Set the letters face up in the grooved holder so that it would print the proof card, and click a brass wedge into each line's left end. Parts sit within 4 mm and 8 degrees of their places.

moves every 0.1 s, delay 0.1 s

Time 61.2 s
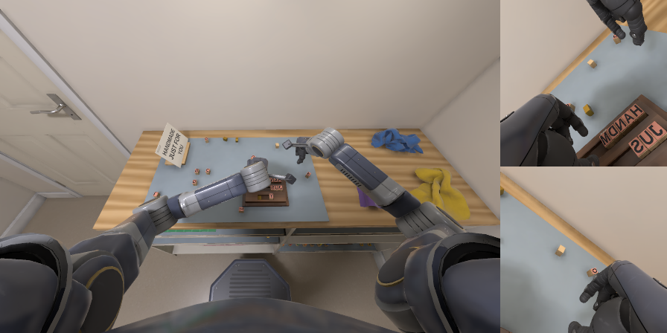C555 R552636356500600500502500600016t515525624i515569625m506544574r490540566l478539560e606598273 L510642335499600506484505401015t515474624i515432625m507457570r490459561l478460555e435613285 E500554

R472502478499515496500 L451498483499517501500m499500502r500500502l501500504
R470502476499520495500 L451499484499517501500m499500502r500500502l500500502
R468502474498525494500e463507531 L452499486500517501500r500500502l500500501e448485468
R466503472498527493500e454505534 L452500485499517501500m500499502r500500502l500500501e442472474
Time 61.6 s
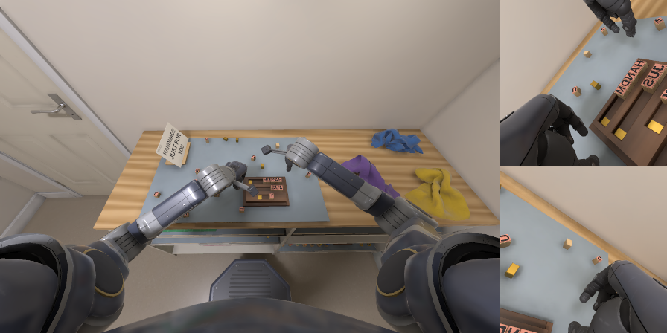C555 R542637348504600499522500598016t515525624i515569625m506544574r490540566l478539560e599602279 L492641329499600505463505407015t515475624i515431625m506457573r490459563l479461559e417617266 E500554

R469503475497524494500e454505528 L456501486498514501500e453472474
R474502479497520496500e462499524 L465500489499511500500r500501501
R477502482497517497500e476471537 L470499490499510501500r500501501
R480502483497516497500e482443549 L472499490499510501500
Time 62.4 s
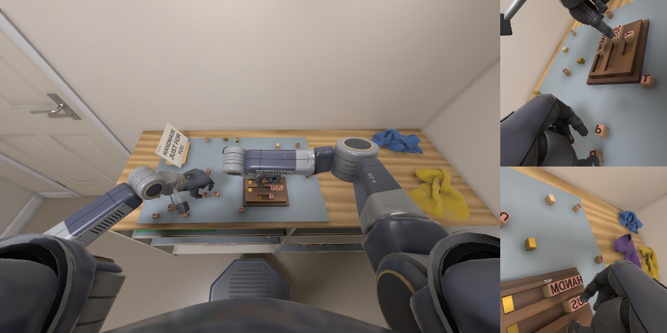C555 R516640326513598483581500559016t515525624i515569625m506544574r490540566l478539560e566580310 L456642317499600503427502432016t515475624i515431625m506456574r490460566l479461560e385592243 E500554

R458504464492535497500e443482503 L441500480498521501500e489471470
R462506467492532499500e455492498 L440499480499523500500e494479475
R469508473492528500500e468498495 L442499480499523500500e498489481
R479510481494521501500e479499496 L449501482499520500500e500495490
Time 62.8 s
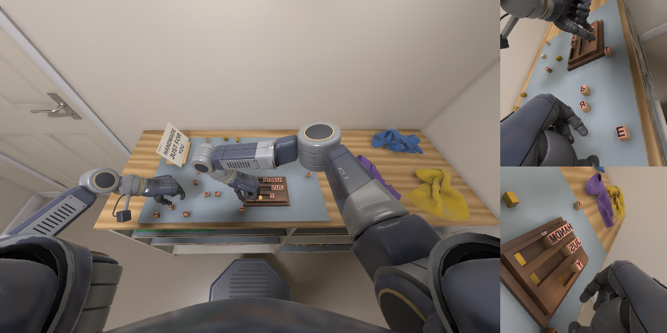C555 R500642311505594468599499514016t515525624i515569625m506544574r490540566l478539560e543571312 L430641309500600502409500458016t515475624i515431625m506456574r490460566l479461560e380578230 E500554

R488511488496514501500e488499497 L457504485498517500500e500497498
R495507494498508501500e494500498 L470507489499513500500e500501504
L483510493499509500500e500503506
L493507496499505501500
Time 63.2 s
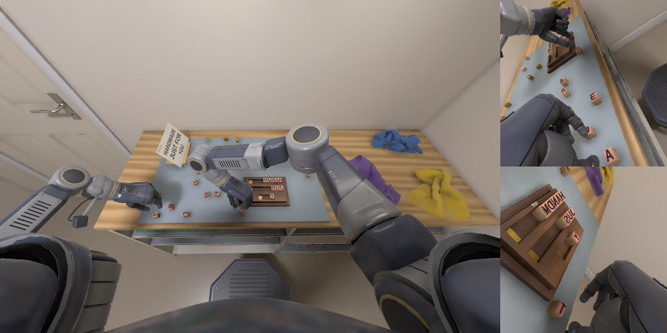C555 R494645306499593463600500495016t515525624i515569625m506544574r490540566l478539560e537571311 L412644303501600501402501480016t515475624i515431625m506456574r490460566l479461560e380577226 E500554

L499502498
hold
L501499499
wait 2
R502500499
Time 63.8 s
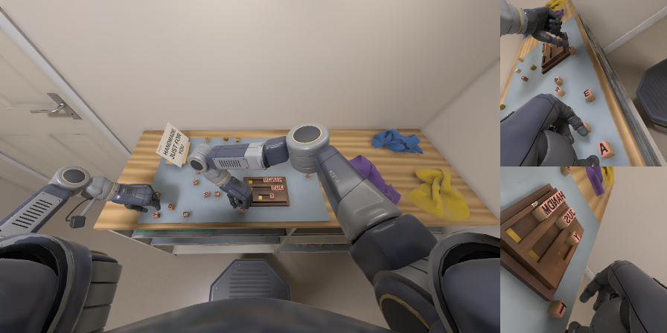C555 R494645306498593463600500495016t515525624i515569625m506544574r490540566l478539560e537571311 L411645302500600500402500483016t515475624i515431625m506456574r490460566l479461560e380578227 E500554

R503500499
hold
hold
hold
R502510501500501500500e495500499
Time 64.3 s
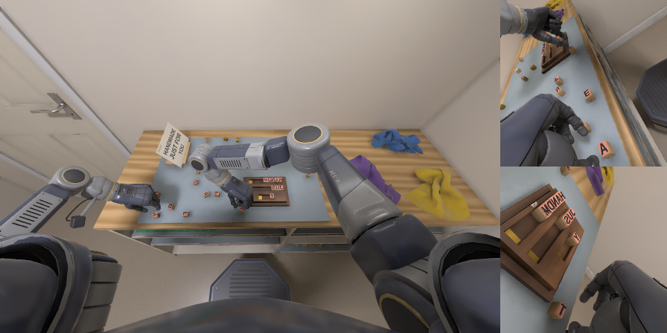C555 R494645306498593463600500495016t515525624i515569625m506544574r490540566l478539560e537571311 L411645302500600500402500483016t515475624i515431625m506456574r490460566l479461560e380578227 E500554

R502519502e493501497
R501518501e493503497
R501513500t500502500i500497500
R501507499t500503500i500496500
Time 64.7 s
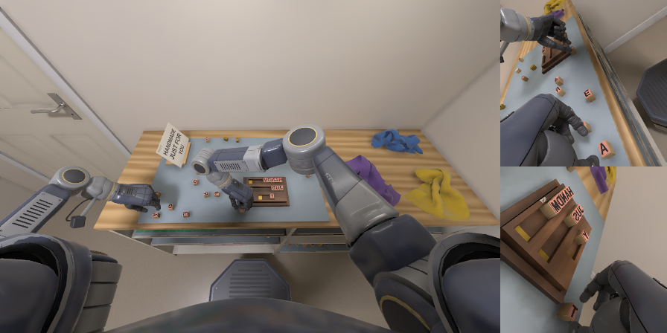C555 R495652307498593462600500494016t515525624i515569625m506544574r490540566l478539560e535572310 L411646302500600500402500483016t515475624i515431625m506456574r490460566l479461560e380578227 E500554

R501502499i500496500
R501501499t500503500i500496500
Ri500496500
Rt500502500i500496500
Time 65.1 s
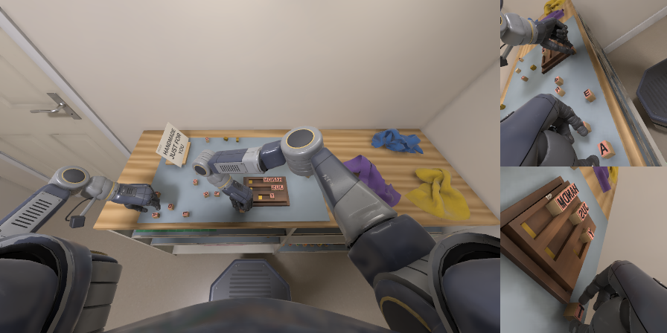C555 R495653307498593462600500494011t515528624i515565625m506544574r490540566l478539560e534573310 L411645302500600500402500483016t515475624i515431625m506456574r490460566l479461560e380578227 E500554

R501498499t500503501i501495500
R501489499t500499500i500499499e500490502
R501480499500499500500t501504499i501495498m500500499r500500499l500500499e499481504
R502475500500489500500t501509497i501492497m500500497r500500497l501500497e497476503
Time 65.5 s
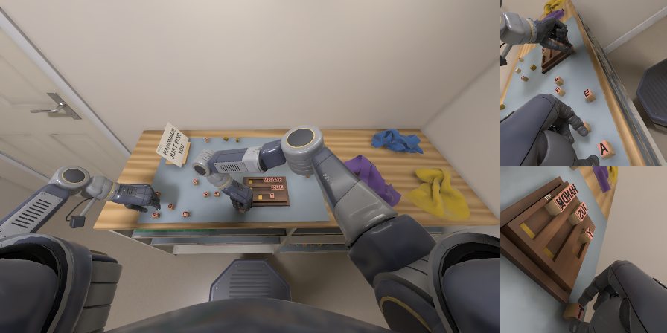C555 R495652307498593462600500494009t515529625i515562626m506544574r490540566l478539560e535571310 L411645302500600500402500483016t515475624i515431625m506456574r490460566l479461560e380578227 E500554

R504475502500477500500t501511497i501491498e493469501
R510478508500468500500t501511497m500500497r500500497l501501497e494466501
R518484514500464500500i502490497m500500497r500500497l501501497e503471502
R523489517500462500500m500500497e511475503
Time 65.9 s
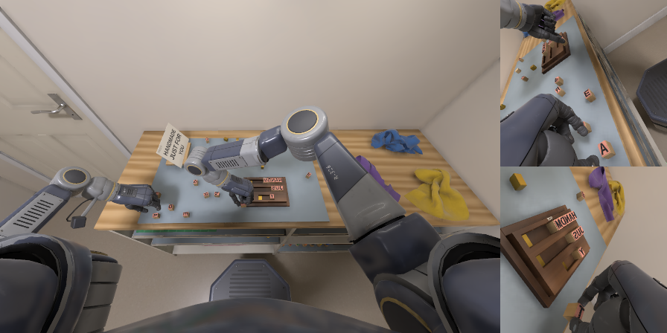C555 R497642310509593464597500525007t515531624i515561625m507544571r490540563l479539556e533558311 L411646302500600500402500483016t515475624i515431625m506456574r490460566l479461560e380578227 E500554

R524494519500461500500m500500497r500500497l500500498e518481504
R525498518500461500500e522485504
R524500517500461500500i501490497m500500497r500501497l500500498
R524501517501461500500
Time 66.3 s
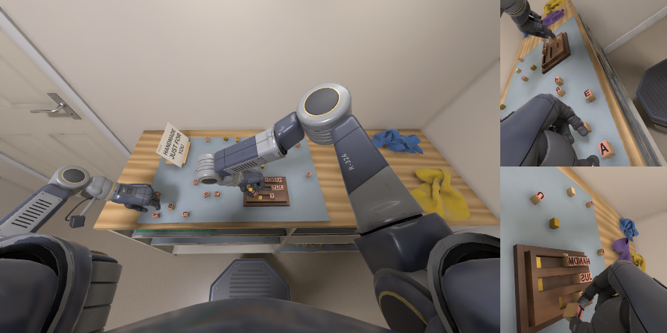C555 R508639318528593475566500575007t515531624i516561625m507544567r490540559l479540554e541548313 L411645302500600500402500483016t515475624i515431625m506456574r490460566l479461560e380578227 E500554

R524502517501462500500t501511497m500500497l500501498
R521506514500466500500r499501499e538497502
R517509510500473500500e540512502
R510514505500484501500m500501499r500501499l500501499e528520501
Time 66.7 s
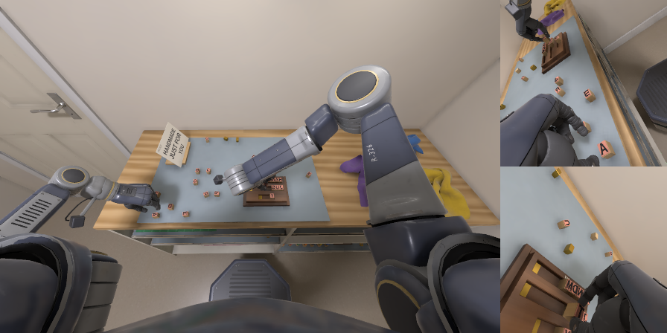C555 R518640327538592494514500599007t515531624i516561625m507544564r490541557l479541551e555543314 L411645302500600500402500483016t515475624i515431625m506456574r490460566l479461560e380578227 E500554

R503516501501493501500e510519501
R500509499
R500502499
hold
